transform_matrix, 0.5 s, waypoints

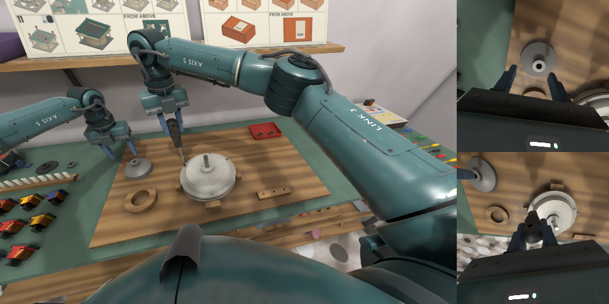R 515 62 243, 0 0 -100, 33 -94 0, 31. L 583 274 120, 1 0 -100, 9 -100 0, 64. Base. Camera 109 -18 518, 70 -16 -70, -22 -98 0
right matrix: 0.945 0.328 -0.002 0.515 0.328 -0.945 0.004 0.062 -0.001 -0.004 -1.000 0.243; gripper: 0.031
left matrix: 0.996 0.088 0.009 0.583 0.088 -0.996 0.001 0.274 0.009 -0.001 -1.000 0.120; gripper: 0.064
base: 0.000 0.000 0.000

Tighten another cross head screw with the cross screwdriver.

right matrix: 0.694 -0.720 -0.001 0.512 -0.720 -0.694 0.004 0.060 -0.004 -0.002 -1.000 0.241; gripper: 0.022
left matrix: 0.996 0.088 0.008 0.583 0.088 -0.996 0.001 0.274 0.008 -0.001 -1.000 0.120
